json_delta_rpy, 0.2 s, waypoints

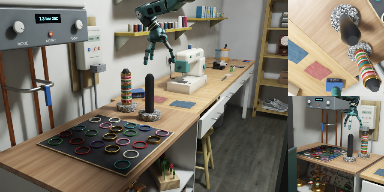R 506 -322 310, 0 0 -100, 100 0 0, 148, tips 0 -84 153, 73 42 153, -73 42 153. Base. Camera 283 960 523, 21 -93 -30, -98 -22 0

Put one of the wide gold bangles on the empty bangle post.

{"arm": {"thumb": {"thumb_x": 0.0, "thumb_y": 2.0, "thumb_z": -0.5}, "index": {"index_x": -3.0, "index_y": -2.0, "index_z": 0.5}}}
